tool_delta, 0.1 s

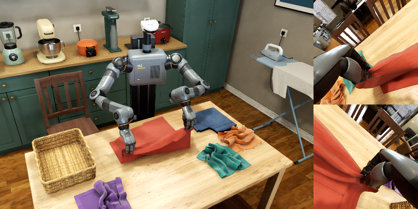R -120 1054 1179, -1 100 0, 46 1 -89, 1, tips 16 35 124, 24 51 125, 6 53 126, -13 49 121. L 223 979 1321, 0 100 0, -47 0 88, 0, tips 18 -36 124, 24 -52 125, 6 -51 124, -13 -48 121. Base. Camera 1915, 2 53 85, 100 -3 0

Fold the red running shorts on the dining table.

R497512500500500500499t505537482i498479489m500487493r500499500 L504488499500500500500t504464482i498522489m500509495r500500501 B488500500
